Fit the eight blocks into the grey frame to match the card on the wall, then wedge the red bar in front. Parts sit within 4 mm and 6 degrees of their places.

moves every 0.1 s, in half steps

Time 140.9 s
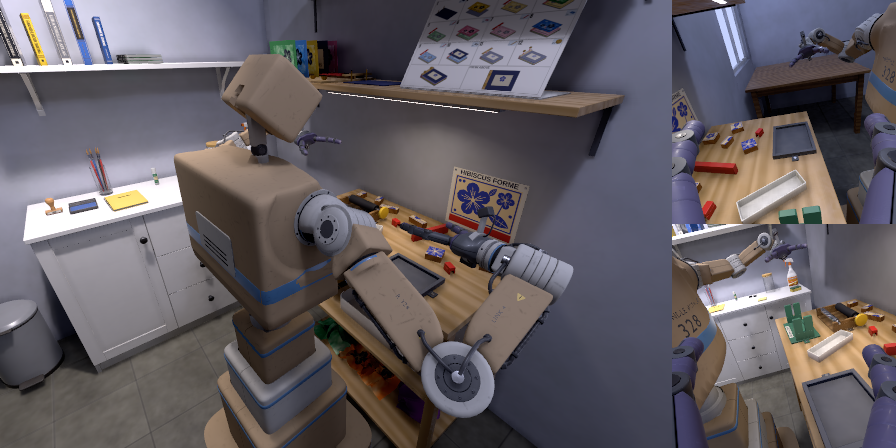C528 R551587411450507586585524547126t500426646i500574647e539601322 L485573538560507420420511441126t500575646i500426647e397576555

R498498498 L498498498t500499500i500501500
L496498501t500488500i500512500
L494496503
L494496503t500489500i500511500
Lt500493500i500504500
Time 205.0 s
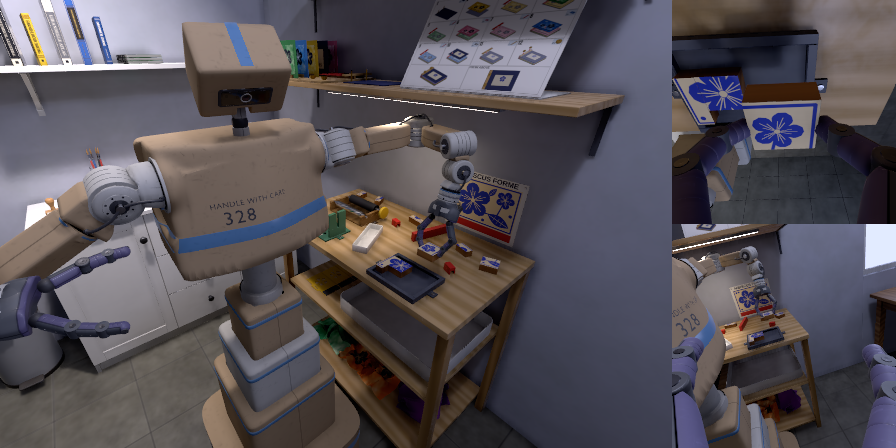C528 R418575342589507545542524413126t500426646i500574647e336594356 L568627451476595481563500422048t500532645i500467646e564554513

hold
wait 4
L500498502
hold
hold
hold
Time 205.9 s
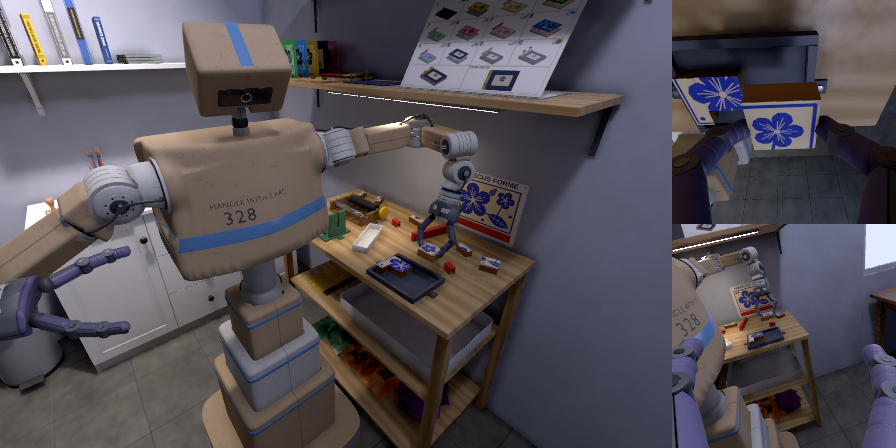C528 R418575342589507545542524413126t500426646i500574647e336594356 L568628451476595481563500422048t500532645i500467646e564554513

L498518500
L498540500
L500558498
L500564498
L500556498
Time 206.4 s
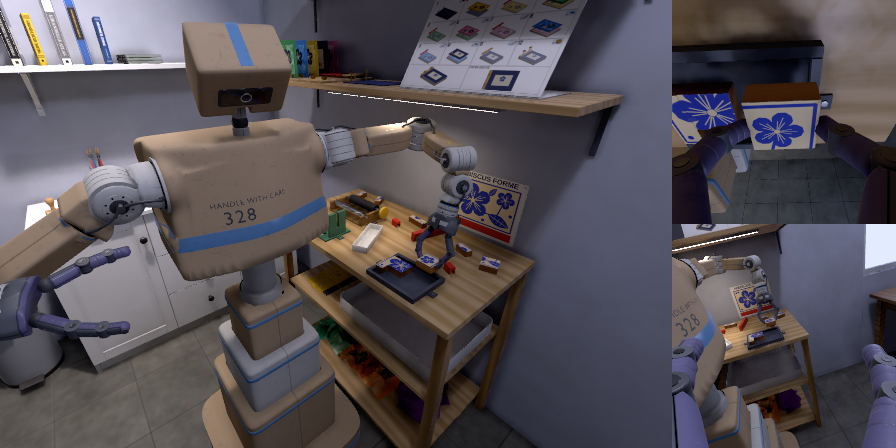C528 R418575342589507545542524413126t500426646i500574647e336594356 L568639451476595481563501422048t500532645i500467646e565556511

L500540500
L500522502
hold
hold
L498496500
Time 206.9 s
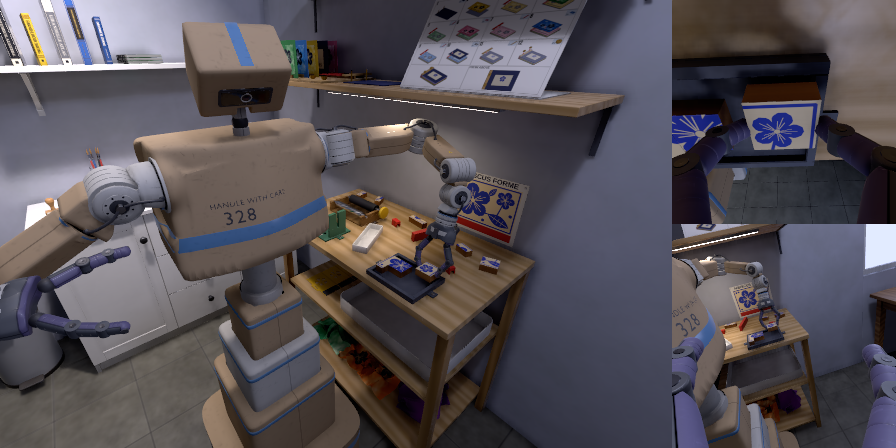C528 R418575342589507545542524413126t500426646i500574647e336594356 L568645451476595481563500422048t500532645i500467646e566558510

hold
hold
L496498503500502500500
L494502501
L492506501
L494508501
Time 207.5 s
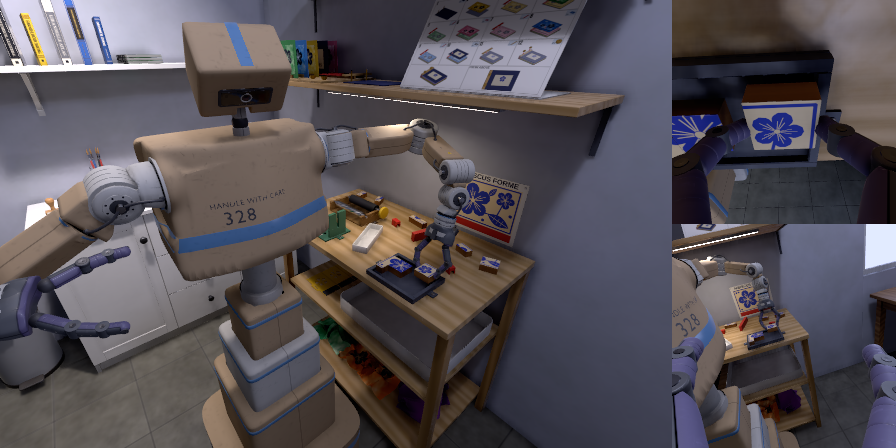C528 R418575342589507545542524413126t500426646i500574647e336594356 L567646450476595481562500422048t500532645i500467646e566558510

L496508503
L500508502
L502508502
L504508501
L504506501
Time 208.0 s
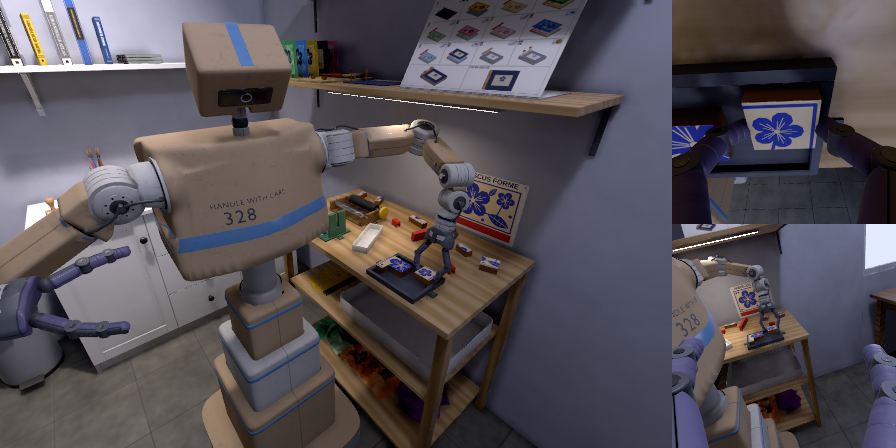C528 R418575342589507545542524413126t500426646i500574647e336594356 L568649450476595481562501422048t500532645i500467646e566559509

L502508502
L500508500
L500504500
L500498502
hold
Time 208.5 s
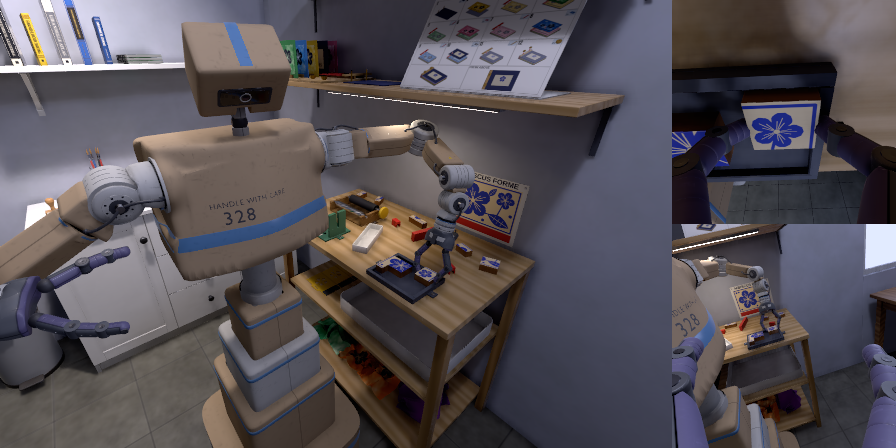C528 R417575342589507545542524413126t500426646i500574647e336594356 L568650451476595481562500422048t500532645i500467646e566559509

L500498500
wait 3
L500496500t500479494i500533489
Lt500496499i500506499
Lt500502500i500499500
L500490502t500504500i500497500
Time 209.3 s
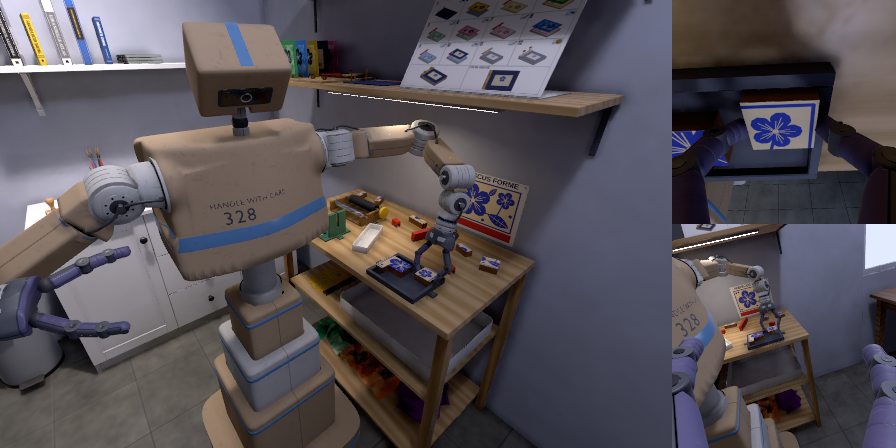C528 R418575342589507545542524413126t500426646i500574647e336594356 L568650450476595481562501422053t500533645i500464647e566559508

L503472506500502498500t500508500i500494500
L510454512501504496500t500512500i500491500
L533456535505510493500t500509501
L557468557508514490500t500504501i500496500
L570480569508516490500
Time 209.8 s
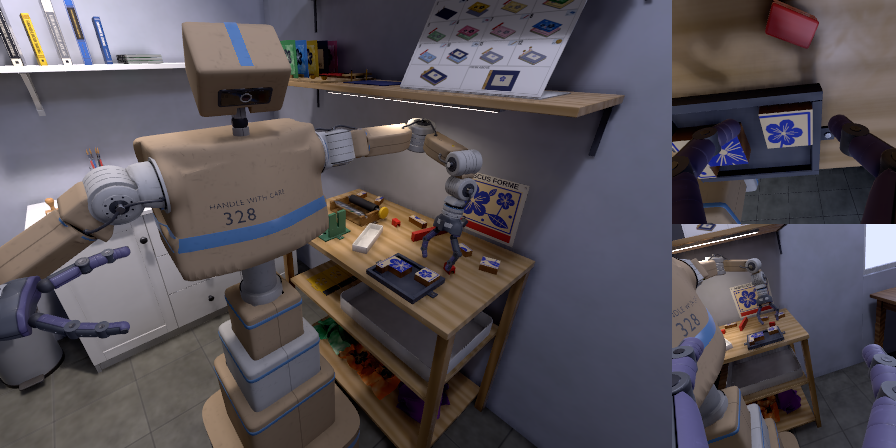C528 R417575342589507545542524413126t500426646i500574647e336594356 L577641459480597486556500417072t500544646i500456647e565557512

L572488570508516488500
L573494574510518486500
L573496574510518486500
L572498572510516486500
L575498574509516484500
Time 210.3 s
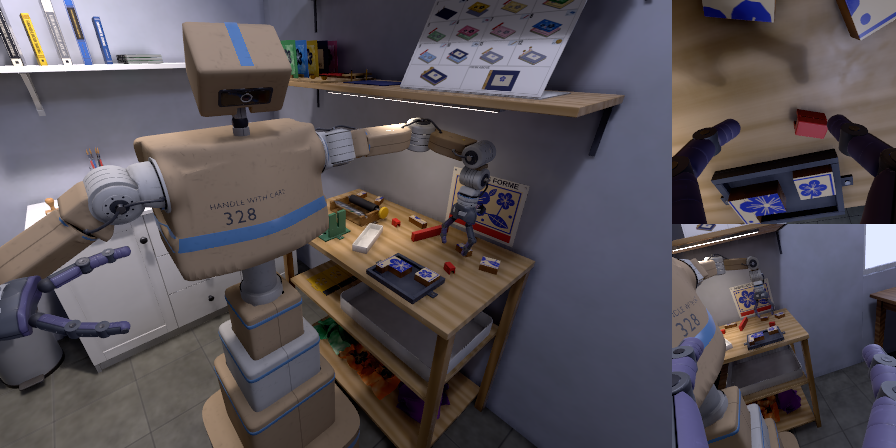C528 R418575342589507545542524413126t500426646i500574647e336594356 L597640478489599495543500410071t500544646i500456647e564557512

L572498572507516484500
L570498569507516484500
L558498559506514487500
L542498543504510489500
L523498524503506493500
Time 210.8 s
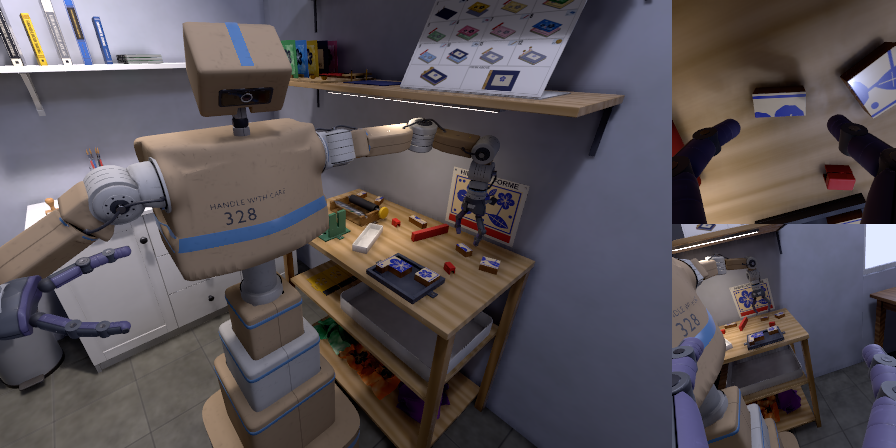C528 R418574342589507545542524413126t500426646i500574647e336594356 L612640492499600499533499405071t500544646i500456647e565557511

hold
hold
hold
L498514500t500497500i500505500e500496498
L498532502502498500500t500487499i500520498
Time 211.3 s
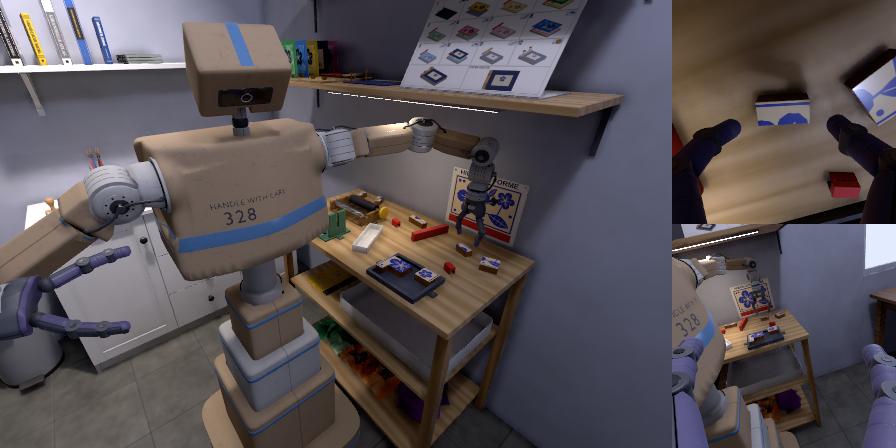C528 R418575342589507545542524413126t500426646i500574647e336594356 L613643493500600500532500405068t500542646i500458647e565557510

L498538502t500494499i500509499
L498536502500498500500t500501500i500498500
L496532501
L496524501
L498512500t500502500
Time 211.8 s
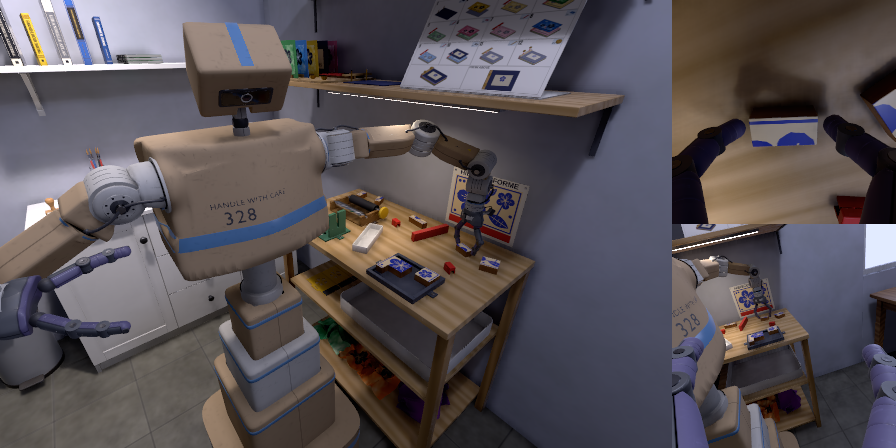C528 R418574342589507545542524412126t500426646i500574647e336594356 L612652493500600500533501406064t500541646i500460646e566559508

hold
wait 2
Lt500495500i500505500
hold
Lt500495500i500505500
Lt500495500i500505500
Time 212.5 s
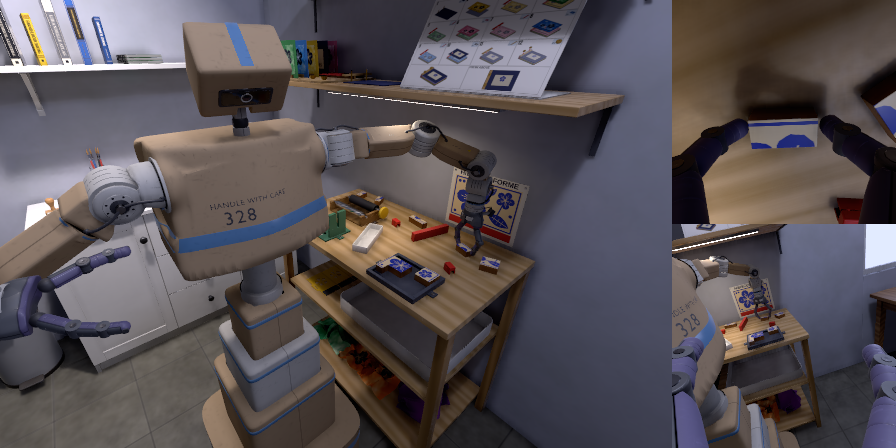C528 R418574342589507545542524413126t500426646i500574647e336594356 L613652493500600500533500406057t500537646i500464646e566559508

Lt500495500i500505500
Lt500495500i500505500
Lt500494499i500510499
Lt500481495i500529492
Lt500469488i500545480
Lt500465486i500549476
L498482498500496500500t500464485i500550475
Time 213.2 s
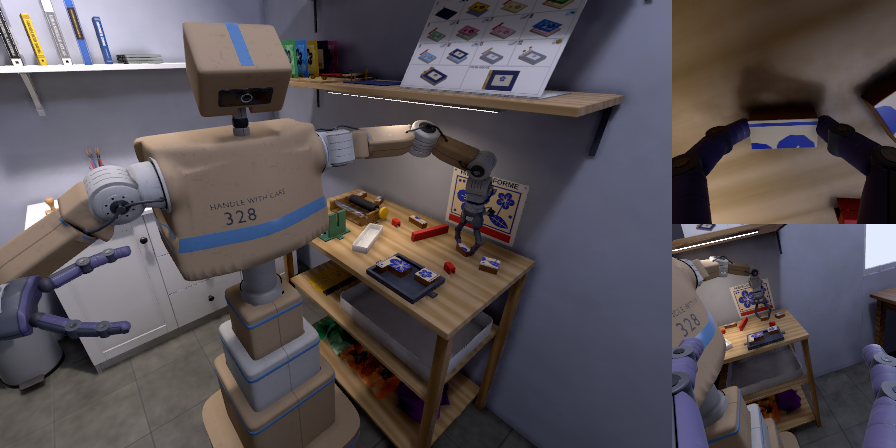C528 R418574342589507545542524413126t500426646i500574647e336594356 L613652493500600500533500406049t500532646i500467646e566559508

L499456496500490500500t500465486
L506442477500480500500
L513444449500470500500
L516458424500464500500
L516476412500462500500
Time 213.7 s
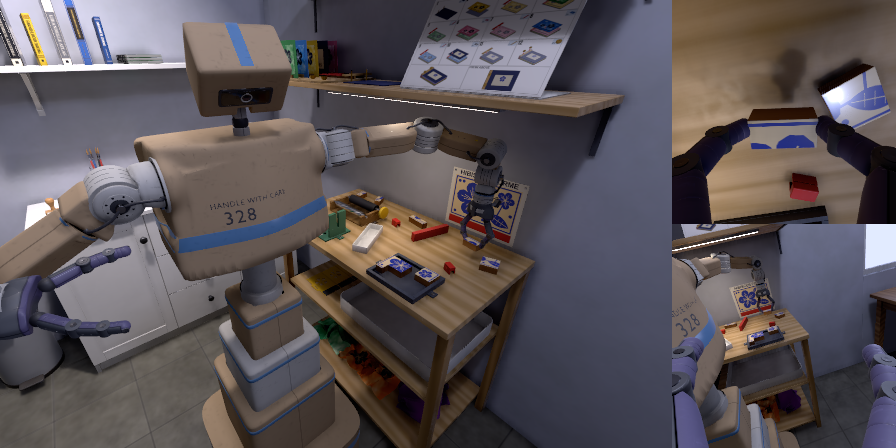C528 R418574342589507545542524412126t500426646i500574647e336594356 L615641485500600500549500413048t500532645i500467646e568555502

L502492410500462500500
L479496410500462500500
L460496414500462500500
L447496420500462500500e504492487
L439498424500462500500e501482486
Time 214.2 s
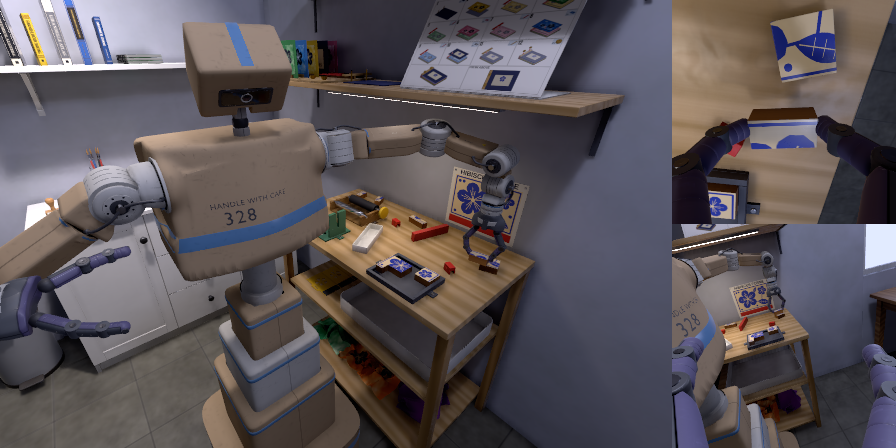C528 R418574342589507545542524413126t500426646i500574647e336594357 L611640461500600500576500435048t500532645i500467646e570554491

L432498429498462500500
L434498437498464500500
L439496446500468500500e502492479
L457496463500454502500e502492479
L479498484498428502500e501496492
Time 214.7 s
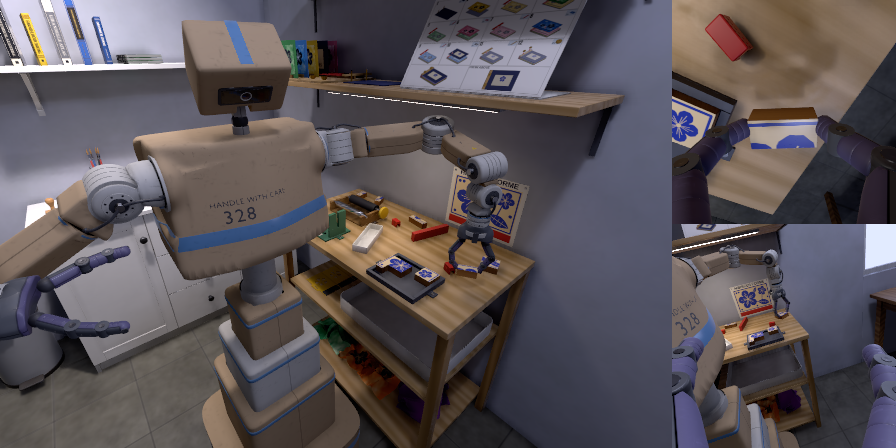C528 R417574342589507545542524413126t500426646i500574647e336593357 L594639443501600501595499468048t500532645i500467646e571552487

L494500499498408500500e500498498
L501496504498400500500
L500496502498422500500
L498500502500458502500
L498498502
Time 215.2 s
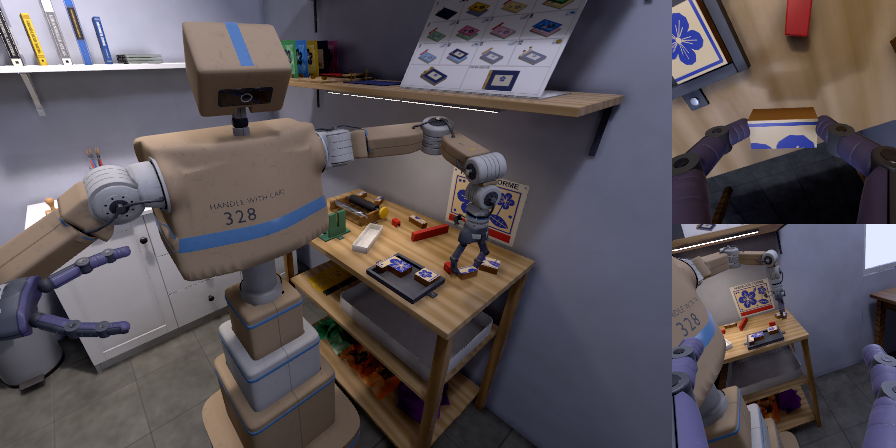C528 R418575342589507545542524413126t500426646i500574647e336594357 L593640443500600500593500536048t500532645i500467646e571552488

hold
hold
hold
L498498502500500498500 B499500501
B492498510
B478494526
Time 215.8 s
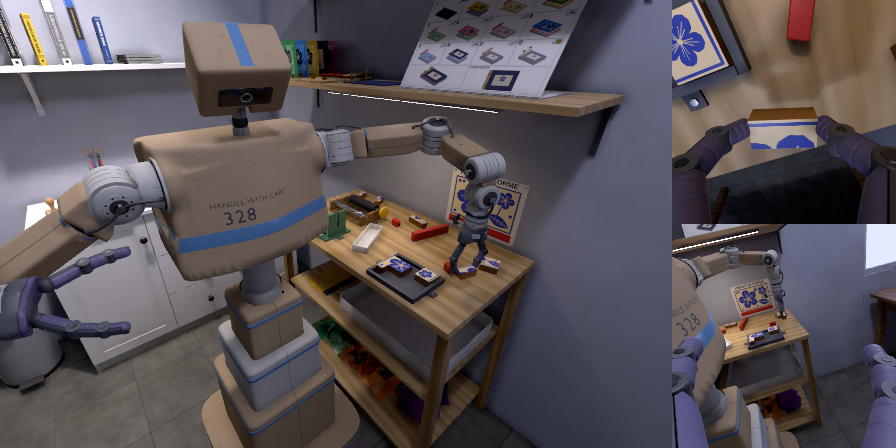C528 R418575342589507546543525413126t500426646i500574647e336594356 L593640445500600500593500537048t500532645i500467646e569552490

L495494505 B463490542
B452486555
B448485561
B448485561
B455487552
